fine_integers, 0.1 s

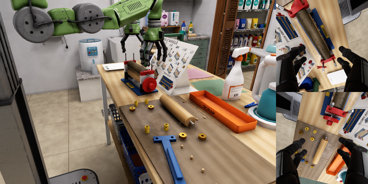R 537 -101 222, 0 -1 -100, 94 35 0, 91, tips 18 -54 147, 18 54 147, -18 53 147, -18 -53 147. L 538 174 222, 0 -1 -100, -89 46 -1, 90, tips 18 53 147, 18 -53 147, -18 -54 147, -18 54 147. Base. Camera 140 -877 443, 34 85 -40, 92 -38 -1
53695,-10076,22243,17870,25771,-90,9122,1827,-5354,14693,1842,5368,14715,-1842,5281,14700,-1842,-5322,14680,53765,17421,22228,16234,-26843,148,9044,1832,5324,14673,1842,-5320,14679,-1842,-5364,14707,-1842,5367,14694,0,0,0

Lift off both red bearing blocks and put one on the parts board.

54533,-6103,22270,19518,24547,27,9171,1829,-5306,14683,1842,5402,14712,-1842,5317,14697,-1842,-5312,14665,54150,21646,22144,18827,-25060,17,9042,1833,5341,14670,1842,-5310,14665,-1842,-5397,14703,-1842,5400,14691,18,-10,-2
